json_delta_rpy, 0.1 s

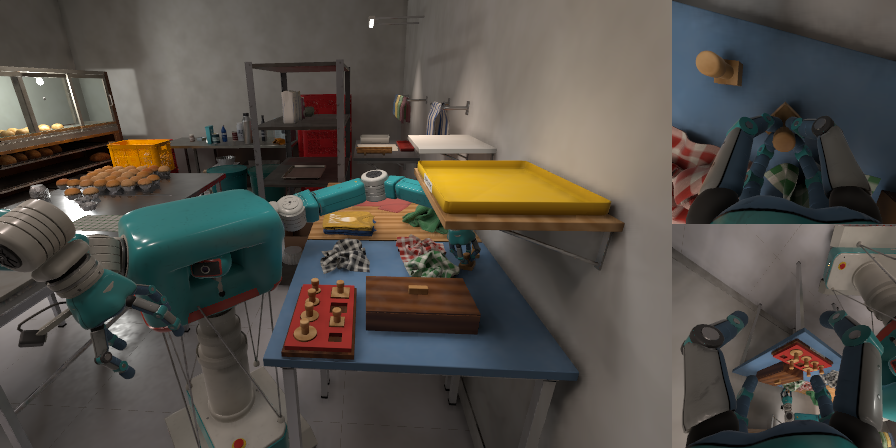R 497 -239 210, 7 42 -91, -72 65 24, 100, tips 0 -57 123, 56 0 123, 0 56 123, -56 0 123. L 499 672 38, 17 32 -93, 94 24 25, 12, tips 0 12 122, 11 0 122, 0 -14 123, -15 0 122. Base. Camera 1018 -268 567, -73 57 -38, 62 78 -2

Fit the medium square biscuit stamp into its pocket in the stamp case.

{"left": {"position": {"x": -0.9, "y": -1.8, "z": 5.8}, "rotation": {"roll": 2.9, "pitch": -1.4, "yaw": -0.1}, "grip": 0.00}}
